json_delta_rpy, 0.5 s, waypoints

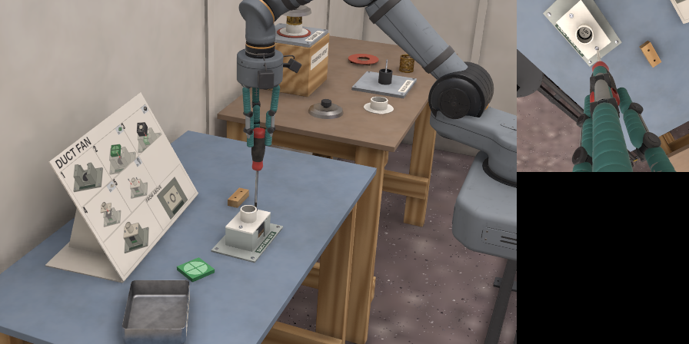R 638 -86 1066, 1 0 -100, 100 10 1, 31. Base. Camera 2 1384 1792, 35 -82 -45, -91 -40 2

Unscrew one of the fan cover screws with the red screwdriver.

{"arm": {"position": {"x": -0.6, "y": 3.2, "z": -0.2}, "rotation": {"roll": 0.6, "pitch": -0.1, "yaw": -66.0}, "grip": 0.00}}
